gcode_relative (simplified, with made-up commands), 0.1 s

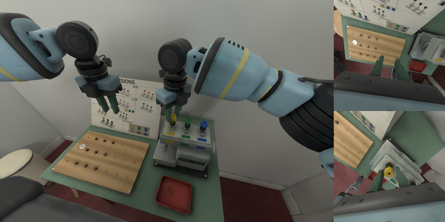R 499 64 217, -1 0 -100, 80 -60 0, 33. L 450 280 250, 0 0 -100, 0 -100 0, 31. Base. Head 13 41. Camera 203 19 505, 73 17 -66, 23 -97 0

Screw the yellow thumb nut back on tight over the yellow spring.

T1 G91 G1 X0.0 Y0.0 Z0.0 A0.0 B0.0 C0.2 S18.5
